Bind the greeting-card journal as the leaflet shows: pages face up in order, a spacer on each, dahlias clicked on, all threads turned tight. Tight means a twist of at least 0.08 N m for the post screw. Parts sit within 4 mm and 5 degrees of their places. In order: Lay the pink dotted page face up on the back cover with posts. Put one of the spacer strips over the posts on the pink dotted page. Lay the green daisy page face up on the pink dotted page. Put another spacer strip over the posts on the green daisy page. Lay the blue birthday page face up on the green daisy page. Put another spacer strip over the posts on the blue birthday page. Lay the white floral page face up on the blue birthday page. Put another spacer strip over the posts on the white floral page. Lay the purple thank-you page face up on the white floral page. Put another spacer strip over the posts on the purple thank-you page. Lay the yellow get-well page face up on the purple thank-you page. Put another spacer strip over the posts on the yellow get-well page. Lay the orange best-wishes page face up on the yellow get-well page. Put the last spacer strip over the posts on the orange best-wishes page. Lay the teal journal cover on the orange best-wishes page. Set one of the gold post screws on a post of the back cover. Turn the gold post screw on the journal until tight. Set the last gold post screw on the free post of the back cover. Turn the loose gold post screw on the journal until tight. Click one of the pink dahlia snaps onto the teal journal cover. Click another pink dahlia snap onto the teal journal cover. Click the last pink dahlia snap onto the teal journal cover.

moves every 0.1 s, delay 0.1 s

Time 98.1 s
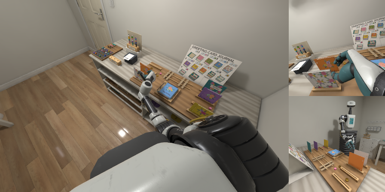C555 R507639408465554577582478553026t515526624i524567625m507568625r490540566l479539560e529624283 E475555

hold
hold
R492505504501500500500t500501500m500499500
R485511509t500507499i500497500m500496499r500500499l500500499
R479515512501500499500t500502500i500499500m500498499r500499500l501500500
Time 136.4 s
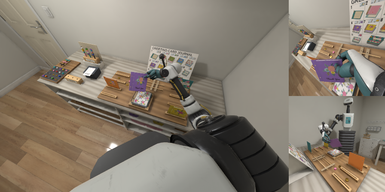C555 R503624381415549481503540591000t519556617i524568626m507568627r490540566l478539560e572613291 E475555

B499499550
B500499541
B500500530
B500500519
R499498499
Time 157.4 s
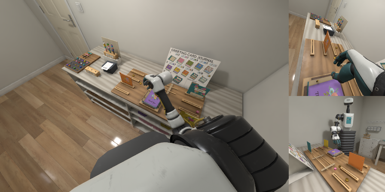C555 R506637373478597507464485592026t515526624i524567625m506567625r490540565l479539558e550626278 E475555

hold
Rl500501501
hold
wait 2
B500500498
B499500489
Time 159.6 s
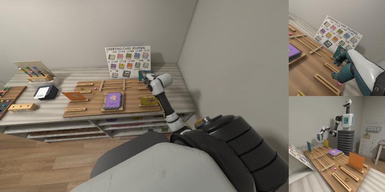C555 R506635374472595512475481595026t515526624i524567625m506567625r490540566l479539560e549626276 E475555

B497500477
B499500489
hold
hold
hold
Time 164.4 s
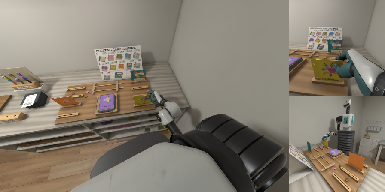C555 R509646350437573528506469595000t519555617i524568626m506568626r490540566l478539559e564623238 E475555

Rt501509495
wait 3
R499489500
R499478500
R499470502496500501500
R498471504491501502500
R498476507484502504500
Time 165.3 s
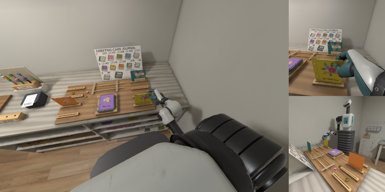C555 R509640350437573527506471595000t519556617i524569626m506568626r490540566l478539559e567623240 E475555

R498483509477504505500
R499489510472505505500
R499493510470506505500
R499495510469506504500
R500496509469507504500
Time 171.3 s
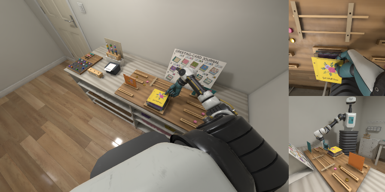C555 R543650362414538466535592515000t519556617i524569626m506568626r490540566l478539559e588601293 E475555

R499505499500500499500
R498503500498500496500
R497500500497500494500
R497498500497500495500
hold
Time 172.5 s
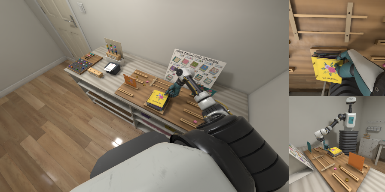C555 R543652362416543465541590512000t519556617i524569626m506568626r490540566l478539559e585603294 E475555

hold
hold
R499498500498500496500
R498498501496500493500
R497498501
hold
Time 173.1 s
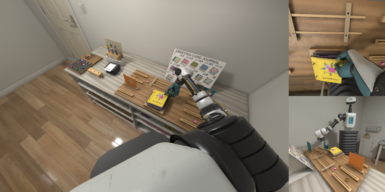C555 R543652363419546464546588509000t519556617i524569626m506568626r490540566l478539559e583604295 E475555

hold
hold
hold
Rt498489505i500499500m500499500
Rt498487505i500499500m500499500
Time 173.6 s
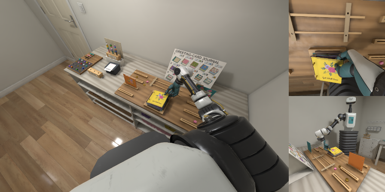C555 R542652363419546464546588509000t519556617i524569626m506568626r490540566l478539559e581605296 E475555

R499498499t499486505i500501500m500500499
Rt499489502i500501500m500501500
Rt499490501
Rt498491501
hold
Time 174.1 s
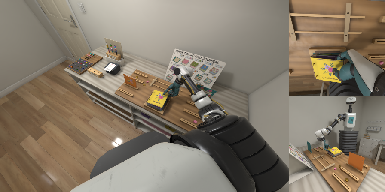C555 R542652363419546464546588509017t516537622i524569626m506568626r490540566l478539559e581605296 E475555

Rm500499500
hold
hold
R505499490
R510499481
R514500475
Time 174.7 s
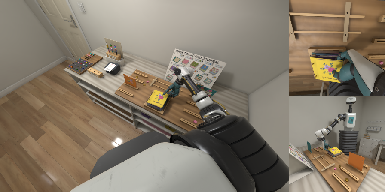C555 R544652361419546464546588509021t515532623i524569626m506568626r490540566l478539559e583604295 E475555

R514498475
R513494476
R511487479
R508477485
R505472490t499498501
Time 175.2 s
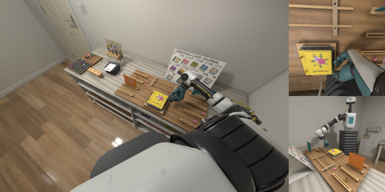C555 R549650350419546464546588509021t515532623i524569626m506568626r490540566l478539559e598594287 E475555

R502478495
Rt499498501
hold
Rt500499500
hold
hold
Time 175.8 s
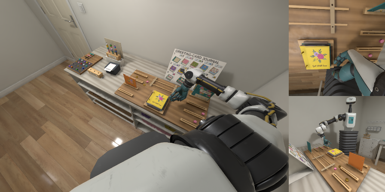C555 R550644348419546464546588509024t514530624i524569626m506568626r490540566l478539559e606580288 E475555

R502499505506492501500t501497500i500497499m500499499
R505500512513484502500
R508502520521475503500
R510503524526469504500
R511503527528464504500
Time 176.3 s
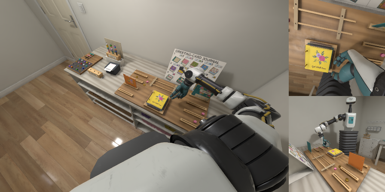C555 R553645353427552455539585536025t515527624i524567625m506567625r490540566l478539559e605583288 E475555

R512503528529462503500
R511504529530460502500
R511504528530460502500
R510504528530460501500
R510504527530461500500
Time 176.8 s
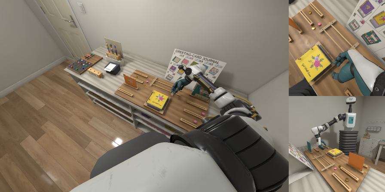C555 R561648366458573447495557582025t515527624i524566625m506567625r490540566l478539559e598590291 E475555

R509506526530460499500
R510506526530460498500
R510508525530460497500
R510509525530461496500
R509514522529463496500
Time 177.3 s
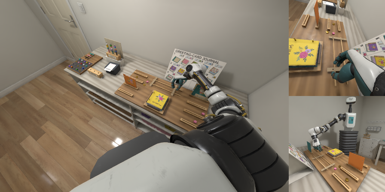C555 R567652380489595471440517578025t515527624i524566625m506567625r490540566l478539559e592594296 E475555

R508519520526466496500
R505524513518476497500
R502524506510487498500
R500517501504496498500
hold
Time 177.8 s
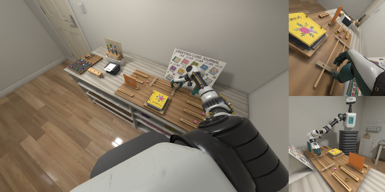C555 R571663388500600499414500551025t515527624i524566625m506567625r490540566l478539559e584598301 E475555

hold
hold
hold
hold
R499505498500500501500
R499511498
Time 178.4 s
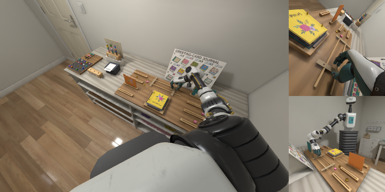C555 R571664389501600500414501551025t515527624i524566625m506567625r490540566l478539559e583599301 E475555

R499515498
R500512499
R499507499
hold
hold
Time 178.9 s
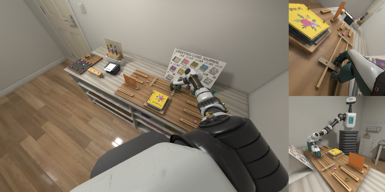C555 R571670388500600500414500551025t515527624i524566625m506567625r490540566l478539559e580600303 E475555

hold
hold
hold
R500497499
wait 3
R499498498t500505500i500495500m500495500
hold
Ri500495500m500495500
Rt500504500i500495500m500495500
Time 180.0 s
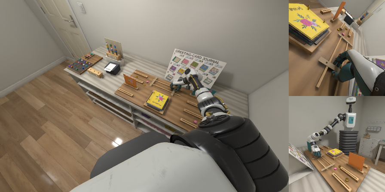C555 R571670388500600500414500551018t515530624i524563625m506563626r490540566l478539559e580600303 E475555

Rt500499500i500495500m500494500
Rt500504499i499499499m500498499
Rt501511497i499497499m500497498r500500498l501500498
R499497499t502518495i499496498m499496497r500500497
R499488499i499494498m499494497l501500497
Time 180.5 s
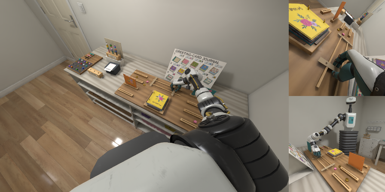C555 R571670388500600500414500551015t515531624i524560625m507560626r490540565l479539559e580600303 E475555

R499478498t501516495i498491497m499491496r500500497
R496469494t501515495r500500497l500500498
R491465489r500500497l500500498
R481463481499500500500m500492497r500500497l500501498
R473462475498500500500
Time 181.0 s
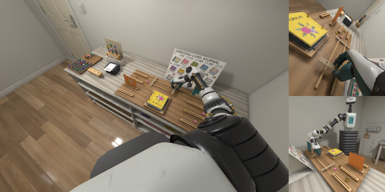C555 R570661387500600500414500551013t516532624i523560625m506560625r490540561l479540555e587598298 E475555

R467467471497499499500r500501497l500501498
R469474473498498499500
R478484481499498499500
Rt500515495r499501499l500501498
hold
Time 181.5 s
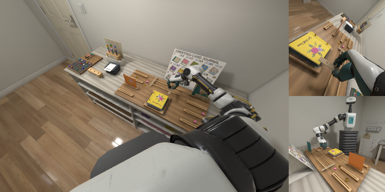C555 R557647376502600498413503549013t516532624i523560625m506560625r490541557l478541552e599591291 E475555

hold
Rr500502499
hold
hold
R498499500
hold
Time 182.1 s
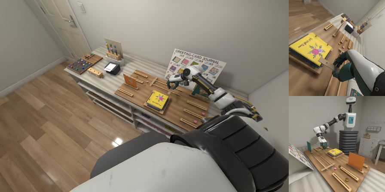C555 R556647375502600497413503549013t515532624i523560625m506560626r490543556l478542551e599591290 E475555

hold
hold
B500501500
B499509500
B499524500
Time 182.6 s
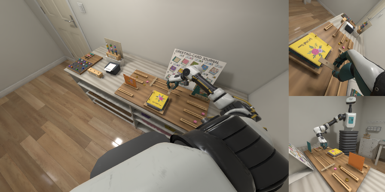C555 R556647375502600497413503549013t515532624i523560625m506560626r490543556l478542551e598591290 E475555

B498538500
B498545500
B498542500
B498531500
hold
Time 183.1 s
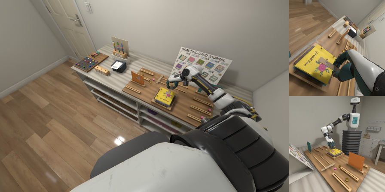C555 R556646376503600498413503549013t515532624i523560625m506560626r490543556l478542551e602591292 E475555

R509503504499500501500
hold
hold
hold
hold
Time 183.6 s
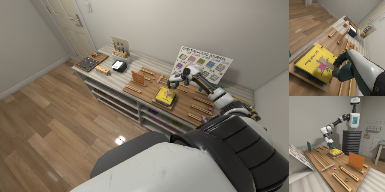C555 R556648375501600497413503549013t515532624i523560625m506560626r490543556l478542551e596591290 E475555

hold
hold
hold
R501500500
Rt502516495i499493498
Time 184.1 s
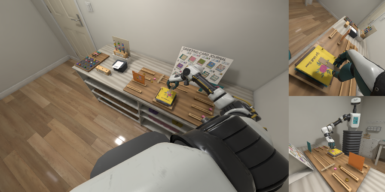C555 R557647376502600497413503549013t515532624i523560625m506560626r490543556l478542551e599591291 E475555

R498498499
R491497499500500499500
R480497499499500498500
R466497498498501496500
R455498498498501495500
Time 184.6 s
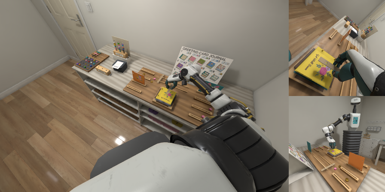C555 R552647376503600496413505549013t515532624i523560626m506560626r490543556l478542551e596594291 E475555

R454501498499501494500
R461506498499501495500
R475513498499501496500
R489519499
R497517499
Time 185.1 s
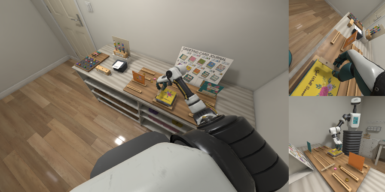C555 R536650375511599493414512550013t515532624i523560626m506560626r490543556l478542551e576610293 E475555

R500509499
R500501499501500500500
hold
hold
R498499499
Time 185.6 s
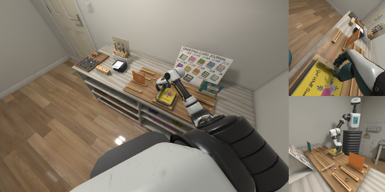C555 R536654375511599494414512550013t515532624i523560626m506560626r490543556l478542551e573612292 E475555

R498501499
R498502499
R498502500
R499503499
R499504499
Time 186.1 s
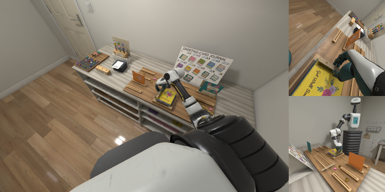C555 R535655375511599494414512550013t515532624i523560626m506560626r490543556l478542551e572613292 E475555

hold
hold
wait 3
R499500500
R499501500
R499501501
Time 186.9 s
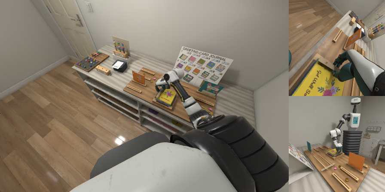C555 R535657375511599494414512550013t515532624i523560625m506560626r490543556l478542551e572613291 E475555

R499501501
R499501500
R498500498
R499499498
hold
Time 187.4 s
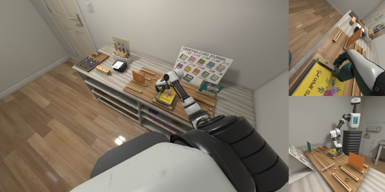C555 R535658375511599494414512550013t515532624i523560625m506560625r490543556l478542551e571614292 E475555

hold
R500498499t501512497i500495498m499494497
Rt500504499i500498499m500498499
Rt500499500i500501500m500501500
Rt500497500i499503500m500503500
Rt500495500i500505500m500505500
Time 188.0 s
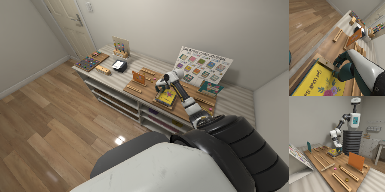C555 R535658375511599494414512550015t515531624i524561625m506561626r490543556l478542551e571614291 E475555

Rt500494500i500507500m500507500r500498504l500498504
Rt500497500i500505500m500505500r500499503l500499503
Ri500502500r500498507l501498505
Rt500501500r500499504
Rr500500504l500500502
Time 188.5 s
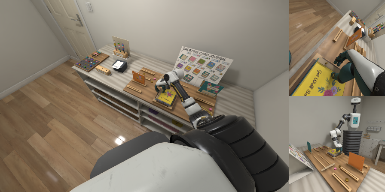C555 R535658375511599494414512550028t515525624i523568625m506568626r490541560l478540554e571614291 E475555

R499496500r500500502l500500502
R499487499r500500502
R499476500501501501500r500500502
R495469504502508503500r500500502l500500502
R490470509503518506500r500499501
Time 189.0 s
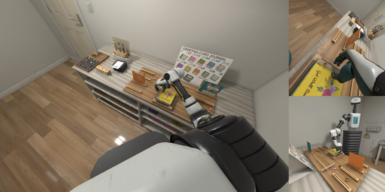C555 R535654375510599494415512551027t515526624i524568625m506568626r490541565l478539558e573613292 E475555

R484476516505530510500l501500501
R480482521507538514500
R478487523508542518500
R478489523509543520500
R478490522510543522500
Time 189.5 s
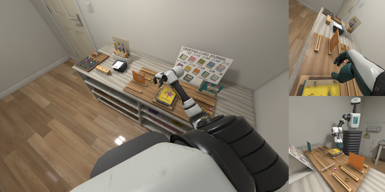C555 R528644384492600503447493585027t515526624i524568625m506568626r490540566l479539559e571615289 E475555

R478491521511543524500
R478492519512541526500
R478493518512539526500
R477493516511536526500
R476493514510534525500
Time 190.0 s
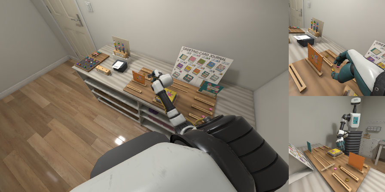C555 R518639395465587535520470594027t515526624i524568625m506568626r490540566l479539559e550625280 E475555

R475495511509529523500
R475496509509525521500
R482498506507516515500
R490498502
R498498500501502502500
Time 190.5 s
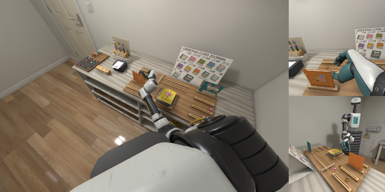C555 R507637402460566564567474569027t515526624i524568625m506568626r490540566l479539559e531626278 E475555

hold
hold
hold
R492506502501500499500t500503500i500498500m500497500
R486514504t501504499i500499500m500498499
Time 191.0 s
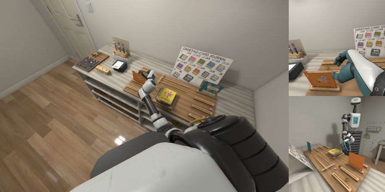C555 R507637402460565565569475568027t515526624i524568625m506568626r490540566l479539559e530626279 E475555

R481519506502500499500t501510498i500495499m500495498r500501498l500500499
R481518505t500503500i500499500m500498500r500501500l500500501
R482515502t500507498i500496499m500496499r500500499l500500499
R485510498t499496501i500502501m500502501r500500501l500500501
R491505497i500500501m500501501
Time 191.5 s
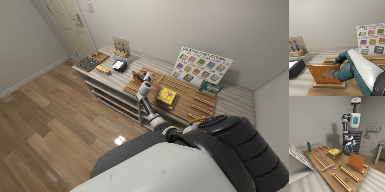C555 R499644405461564566569472567015t515533623i524564625m506563625r490541565l479539559e526625281 E475555

Rr500500501
Ri500499500
hold
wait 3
Rt501508500
Rt503519494
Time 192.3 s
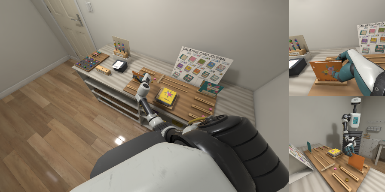C555 R497646405460564566569473567020t515530624i524564626m506565626r490540566l479539560e525624281 E475555

Rt503519494
Rt504519493
Rt503513495
Rt503513494
Rt502515491
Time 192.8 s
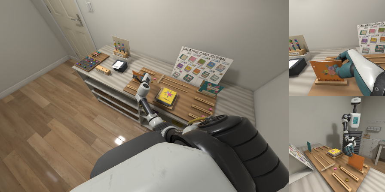C555 R497646405460564566569473567000t518552619i524566626m506566626r490540566l479539560e525624281 E475555

Rt502515490
Rt502513492
Rt502511493i499495499m500497499
Rt501510494
hold
hold
hold
hold
R500498499
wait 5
R500486498
R502475498
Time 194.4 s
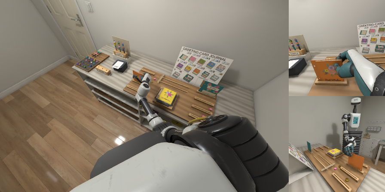C555 R497646405460564566569473568000t519555617i524568626m506567626r490540566l479539560e525624281 E475555

R508466498496502502500
R517468496489503505500
R527474494481504509500
R536483492475503512500
R542489490470501514500
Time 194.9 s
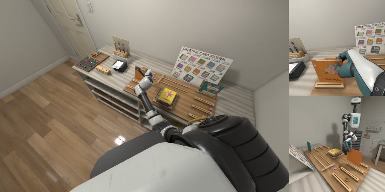C555 R503634403458569559572485568000t519555616i524568626m506568626r490540566l479539560e526624282 E475555

R545493487468499514500
R546495484467498514500
R548497482466498513500
R550499480466498513500
R551501478467498513500
